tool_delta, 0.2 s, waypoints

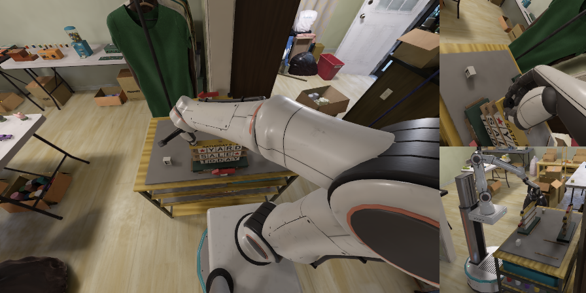R -125 541 441, 21 98 7, -54 6 84, 19, tips 24 50 175, 37 94 179, 9 87 178, -14 61 79, -31 59 72. Base. Head -6 53. Camera 798, 0 80 60, 100 0 0

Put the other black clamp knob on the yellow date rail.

R494498503507504548481t498511496i495482496m499493497r500500500l501499501 B500500499
